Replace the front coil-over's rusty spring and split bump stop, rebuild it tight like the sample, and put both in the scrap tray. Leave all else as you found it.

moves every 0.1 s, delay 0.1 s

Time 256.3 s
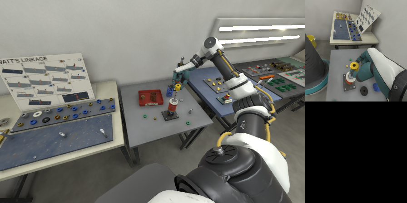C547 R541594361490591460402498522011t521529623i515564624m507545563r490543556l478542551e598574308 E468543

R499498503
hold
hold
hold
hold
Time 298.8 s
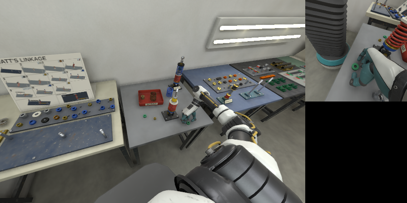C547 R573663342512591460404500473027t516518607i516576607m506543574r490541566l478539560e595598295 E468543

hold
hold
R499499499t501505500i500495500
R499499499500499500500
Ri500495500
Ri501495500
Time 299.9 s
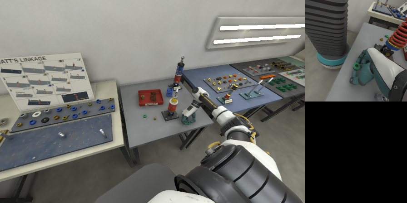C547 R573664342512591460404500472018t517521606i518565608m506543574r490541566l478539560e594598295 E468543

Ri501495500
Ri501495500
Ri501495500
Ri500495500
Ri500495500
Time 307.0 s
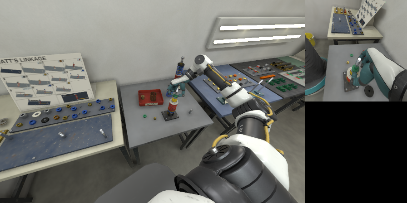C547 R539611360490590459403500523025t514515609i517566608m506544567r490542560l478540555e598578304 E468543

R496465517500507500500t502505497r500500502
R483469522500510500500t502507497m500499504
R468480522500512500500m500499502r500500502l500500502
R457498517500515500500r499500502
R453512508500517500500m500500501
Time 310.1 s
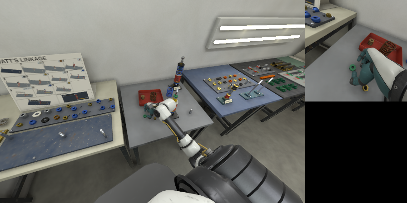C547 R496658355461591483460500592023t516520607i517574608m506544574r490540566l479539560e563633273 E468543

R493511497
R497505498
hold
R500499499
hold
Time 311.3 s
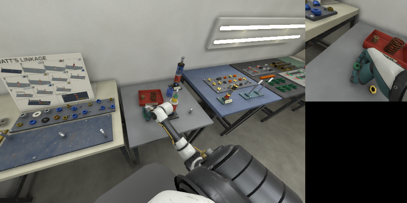C547 R493664354462591483459500591015t517525607i517566608m506544574r490540566l479539560e558635270 E468543

Ri501495500
Ri500495500
Ri500495500
R500498499i500495500
Ri500495500
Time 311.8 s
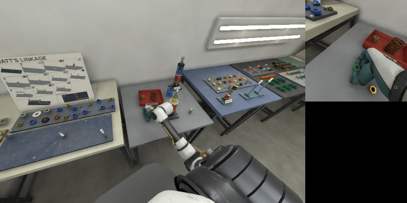C547 R493664354462591483459500591014t517522606i518560608m507544574r490540566l479539560e559635270 E468543

Rt499501500i500499500
Rt500505499i501498498m500500499r500500499l500500499
Rt500507498i501497497m500500497r500500497l500500497
Rt500507498i501495497l501500497
Rt500506498i501492496m500500497r500500497
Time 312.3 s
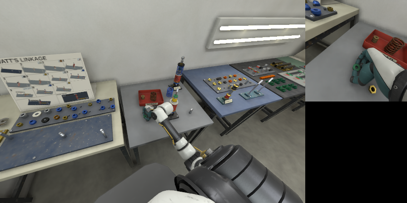C547 R493664354462591483459500591011t517526607i518561608m507544572r490540563l479539557e559635270 E468543

Rm500500497r500500497l501501497
R500495499m500500497
R500487499m500500497r500500497
R499473499500499500500t499503497m500500497r500501497l500500498
R499459500500496500500
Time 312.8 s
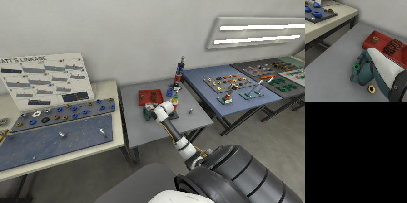C547 R494659354462591482459500591011t518527607i518561609m507544567r490541559l479540554e560634271 E468543

R500448500500493500500m500500497r500501497l500500498
R501443499500490500500
R501441499500488500500
R501441499500487500500m500501498r499501499l500501499
R502440499500486500500
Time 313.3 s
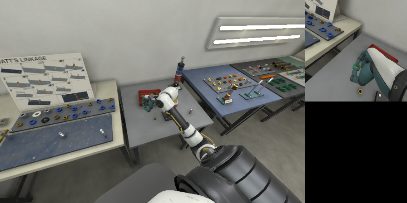C547 R494632354465591477444500583011t518527607i518561609m507544564r490541557l479540552e569624288 E468543

R503441498500484500500
R504441497500483500500
R506441496500483501500
R509442495499483501500
R513443493499483500500
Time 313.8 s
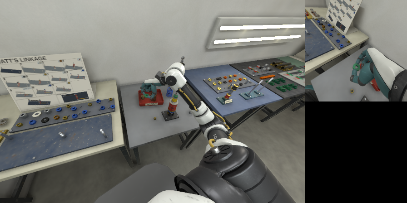C547 R497603353473591468423500564011t518527607i518561609m507545563r490542556l478541551e578604306 E468543

R521452491500483500500
R532467487500484500500
R543481486499484501500
R550492491499485501500
R553496501499486501500
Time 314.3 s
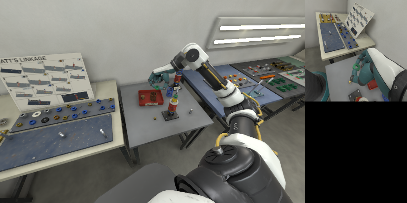C547 R515589348483591462408500540011t518527607i518561609m507545563r490542556l478541551e599572304 E468543

R551498514500487500500
R547499523500489500500
R541504525500491500500
R532509520499493500500
R519514510
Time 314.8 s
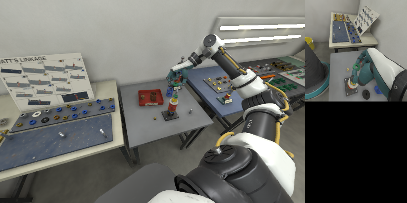C547 R538590357489591459403499524011t518527607i518561609m507545563r490542556l478541551e600569304 E468543

R507514503500498499500
R502508499
hold
hold
R499499499
Rt498503498i502490495r500501499l500501499
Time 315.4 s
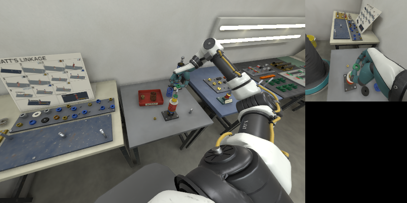C547 R540594358490591459403500522011t518527607i518561609m507545563r490542556l478541551e599571305 E468543

R500500499
R501501498
R501503498
R500503498
R500504499
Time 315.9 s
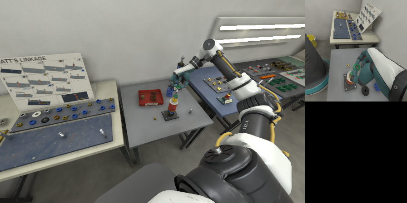C547 R540596358490591459403500522011t517527607i518561609m507545563r490543555l478542551e600571304 E468543

R500504499
R499504499
R499503499
R499502499
hold
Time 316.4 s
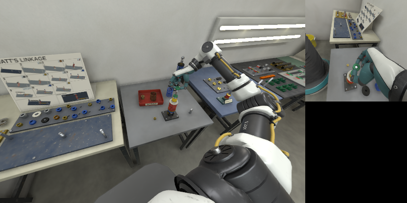C547 R540598359490591459403500522011t517527607i518561609m507545563r490543555l478542551e600572304 E468543

hold
hold
R500505499
R500512499
R500521499
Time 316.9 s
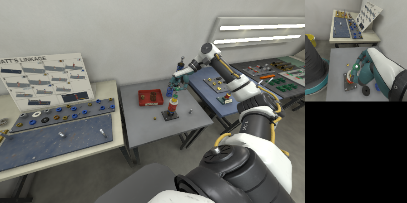C547 R540601359490591459403500522011t517527607i518561609m507545563r490543555l478542551e600572304 E468543

R500526499
R499523499
R499515499
R499507498
hold
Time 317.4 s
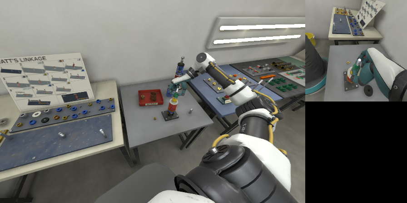C547 R540611359490591459403500522011t517527607i518561609m507545563r490543555l478542551e600575303 E468543

hold
hold
R500499499
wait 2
Rt499502500i501492498
Rt500498506i499502508m500500501r500500501
Rt500485515i497522517m500499505r500499503l500499501
Rt498473516i496538515m500499509l500500503
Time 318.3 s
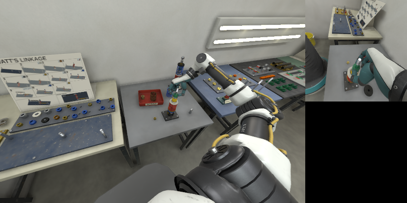C547 R541611359491591459403500522017t517523614i517565618m507545564r490542556l478542551e600575303 E468543

Rt500467510i499537507m500501507r500499505l501498506
Rt500477503m500500506r500497506l501498507
Rt499486499i501510498m500500504
Rr500498503l501499503
Ri500503499r500500502
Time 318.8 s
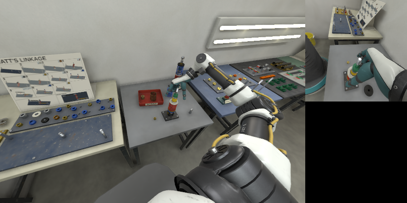C547 R540611358491591459403500522069t516489623i515603625m507544574r490539564l478539558e600575302 E468543

Rl500500501
Rl500500501
Rr500501501
Rr500501501
R500494500t500509501i500489501
R500487504
R502481513500504500500t500508501i500492501
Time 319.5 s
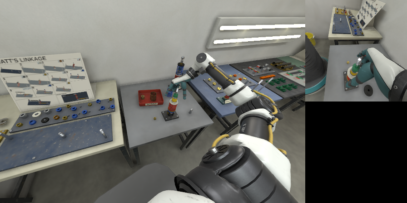C547 R541609359490591459403500522060t515495624i515596625m507544574r490540566l479539560e599576303 E468543

R505479525500510500500t500502500i500498500
R507488532500515500500t500507501i500493501m500500499r500500499l500500499
R507503534500518500500t500501500i500499500m499500500r500500501l501500500
R507515531500519500500t500505501i500495501m500500499r500500499l500500499
R506518528500519499500t500499500i500503500m500499500r500500501l501500500
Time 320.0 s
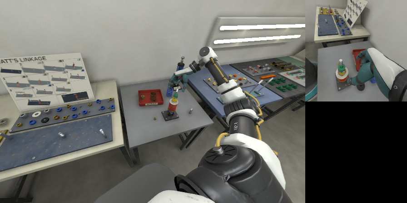C547 R543607374480590462411500545053t515500625i515592626m506544574r490540566l479539559e592582308 E468543

R506518526500520499500
R505517525501520500500m500500501
R505516524501519500500
R505516523501519500500
R504517524501519500500
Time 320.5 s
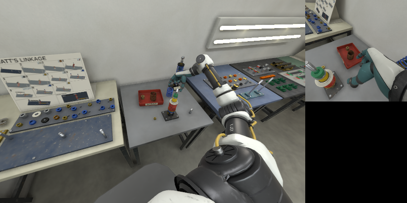C547 R546616388469590470431500572054t515500625i515594626m506544575r490540566l479539559e590587308 E468543

R505517525500520499500
R505518526500520499500
R505519528501520499500
R506521531501519500500
R506522534501517500500
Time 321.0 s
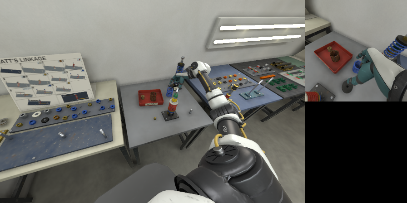C547 R548627403461590482459500591054t515500625i515594626m506544575r490540566l479539559e582594310 E468543

R505521531501513500500
R503516523
R502508513500502499500
R500502505
hold
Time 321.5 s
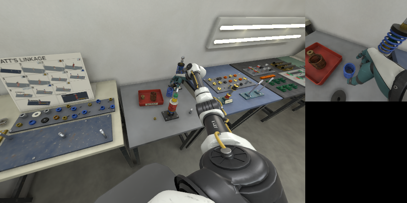C547 R550635414459590486470501595054t515500625i515594626m506544575r490540566l479539559e568593318 E468543

hold
R500498498
hold
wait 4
R500497497
hold
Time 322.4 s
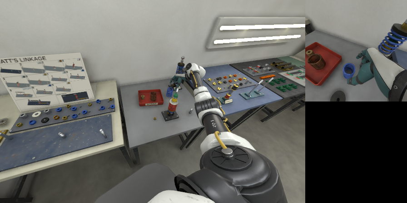C547 R550635414460591487470501595054t515500625i515594626m506544575r490540566l479539559e568593318 E468543

hold
hold
R498502497t500503500i500497500
R495508496
R491515495i500497500
R489518495t499502500i499497500
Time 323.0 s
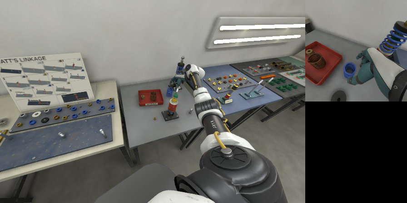C547 R549638414460591487470501595050t516503625i515591626m506544575r490540566l479539559e568595317 E468543

R491516495t499502500i499497500
R493511496i500497500
R497505497t500502500i500497500
Ri500497500
Rt500502500i500497500
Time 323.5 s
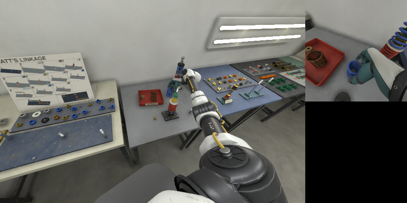C547 R546644413460591487470501595045t515505625i515586626m506544575r490540566l479539559e566598316 E468543

R499497498t500502500i500497500
Ri500497500
Rt500502500i500496500
Rt500502500i500496500
Ri500496500
Rt500502500i500495500
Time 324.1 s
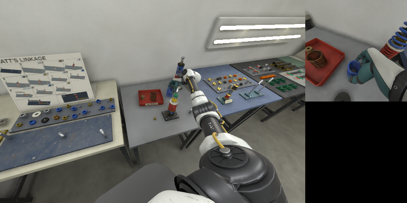C547 R546644413460591487470501595039t515508625i515580626m506544575r490540566l479539559e566598316 E468543

Rt500502500i500495500
Rt500503500i500494500
Ri500494500
Rt500503500i500497500
Ri501495499m500500499r500500499
Rt501509499i501490498m500500497r500500497l500500498
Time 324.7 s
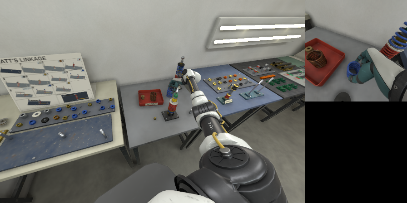C547 R546644413460591487470501595035t515510625i515575626m506544575r490540566l479539559e566598316 E468543

Rt501514499i502485497
Rt501515498m500500497r500500497l500500497
Rt501516498i502484497m500500497r500500497
Rm500500497r500500497l501501498
Rm500500497r500500497l501501498
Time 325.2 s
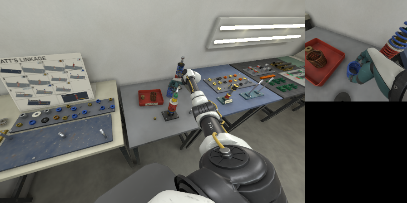C547 R546644413460591487470501595032t515511624i516573626m506544570r490540562l479539556e566598316 E468543

R500496498m500500497r500500497l501501498
R500489498
R499479498m500500497r500501497l500500498
R497464496
R494452495m500500497l500500498
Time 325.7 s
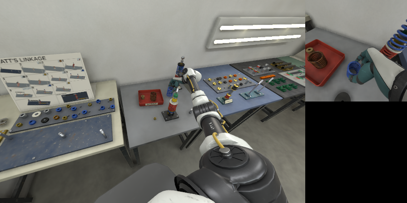C547 R546639413460591487470501595032t515511624i516573626m506544566r490540558l479540553e568597315 E468543

R487444491
R480445488m500501498r499501499l500501499
R471449484
R465455481
R459461478t502516499r500502499l500501499
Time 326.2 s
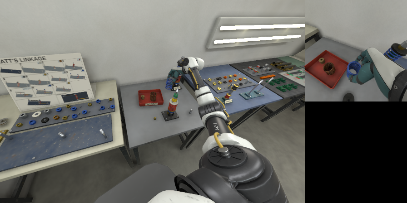C547 R536614408460591487470500595033t515511624i516573626m506545563r490541557l478541551e572595315 E468543

R456467476
R456469473500497500500
R459469471500494500500
R468469469500488501500
R479469469500484501500
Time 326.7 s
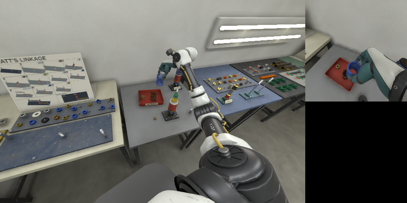C547 R516599395461591485465500594033t516511625i516573626m506545563r490543556l478542551e567598316 E468543

R492471470500481500500
R501473472500480500500
R509476474500480500500
R514478476500480501500
R518481478500480501500
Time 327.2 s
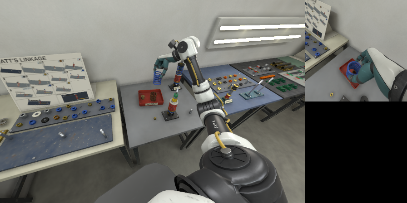C547 R514586381468591474437500578033t516511625i516573626m506545563r490543556l478542551e574590317 E468543

R520482480499480500500
R522483481499481500500
R522483481500481500500
R524483480500481500500
R525482479500480500500
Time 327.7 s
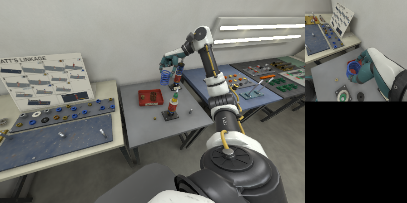C547 R525578371478591464415500553033t516511625i516573626m506545563r490543556l478542551e581581317 E468543

R527481477500481500500
R528483477500482500500
R525494479500486500500
R519508483499490500500
R511523489499495500500
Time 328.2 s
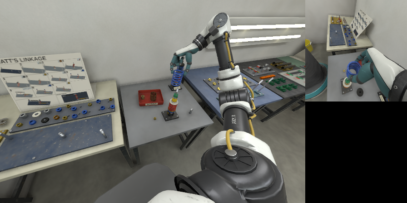C547 R539573361489591460403500526033t516511625i516573626m506545563r490543556l478542551e590574313 E468543

R504531495
R500530498
R499522499
R499512499
hold
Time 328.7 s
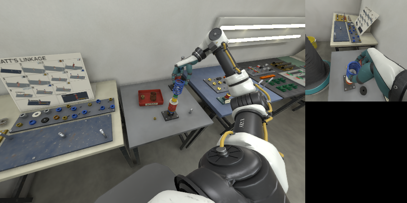C547 R541587360490590458403500523033t516511625i516573626m506545563r490543556l478542551e596573307 E468543

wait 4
R500498499
hold
hold
hold
R499505499
R499513499
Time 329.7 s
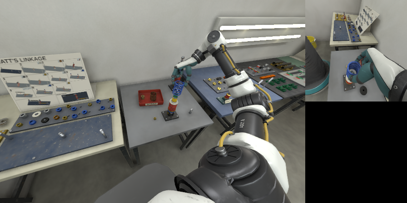C547 R541588360490591459403500523033t516511625i516573626m506545563r490543556l478542551e596573307 E468543

R499524498
R500530498
R500529498t500516498
R500523499
R499516499
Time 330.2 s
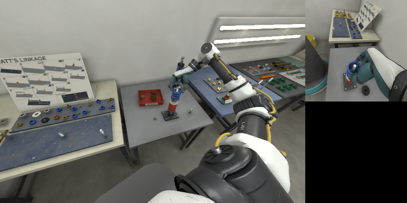C547 R541602360490590459403500523033t515511625i516573626m506545563r490543556l478542551e598575304 E468543

R499511498
hold
R500500498
hold
hold
Rt501511499i501488497
